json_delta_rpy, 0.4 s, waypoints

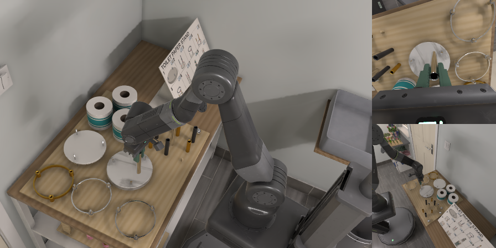R 495 77 939, 0 0 -100, 0 100 0, 17. Base. Camera 39 702 2066, 27 -58 -76, -83 -54 11

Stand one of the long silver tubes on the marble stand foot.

{"arm": {"position": {"x": 12.5, "y": 30.4, "z": 5.6}, "rotation": {"roll": 0.3, "pitch": -0.1, "yaw": 0.0}, "grip": 0.00}, "base": {"forward": -0.1, "left": 0.1, "turn_left": 0.0}}
